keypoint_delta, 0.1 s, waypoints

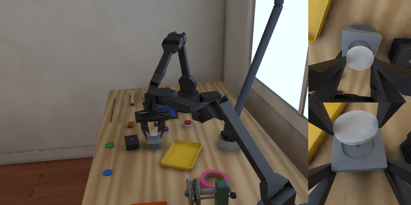R -43 659 1123, 3 79 -61, -100 1 -5, 59. L -42 605 1094, -5 95 32, -99 0 -15, 37. Camera 689, -3 40 92, 100 6 0

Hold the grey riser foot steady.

R499499499498502503507502502 L497505504509502499500500496
